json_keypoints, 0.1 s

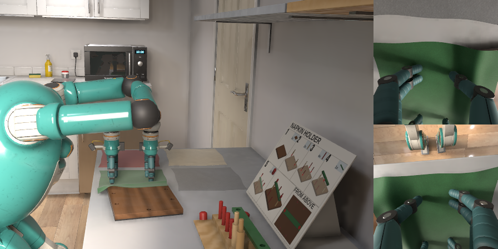R 321 2 19, 0 0 -100, 4 100 0, 52, tips 0 -35 145, 12 34 147, -12 34 147. L 462 -6 17, 0 0 -100, -4 -100 0, 52, tips 0 35 146, 12 -34 147, -12 -34 147. Base. Camera 310 -1509 559, 18 96 -22, 98 -18 3
{"right": {"points": [320.0, 1.2, 138.7, 319.0, -34.0, 18.6, 322.2, 37.4, 18.9], "thumb": [0.0, -35.1, 145.4], "index": [11.5, 33.6, 146.6], "middle": [-11.5, 33.6, 146.6]}, "left": {"points": [461.9, -6.1, 137.1, 460.8, -41.7, 17.0, 463.7, 30.3, 17.3], "thumb": [0.0, 35.1, 145.8], "index": [11.5, -34.0, 146.7], "middle": [-11.5, -34.1, 146.7]}, "base": [0.0, 0.0, 0.000]}

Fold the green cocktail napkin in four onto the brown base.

{"right": {"points": [320.0, 1.2, 135.7, 319.0, -34.3, 15.6, 322.2, 37.7, 15.9], "thumb": [0.0, -35.0, 145.5], "index": [11.5, 33.9, 146.6], "middle": [-11.5, 33.9, 146.6]}, "left": {"points": [462.6, -5.3, 132.1, 461.2, -41.0, 12.0, 464.1, 31.4, 12.3], "thumb": [0.0, 35.0, 145.9], "index": [11.5, -34.2, 147.0], "middle": [-11.5, -34.2, 147.0]}, "base": [0.0, -0.2, 0.000]}
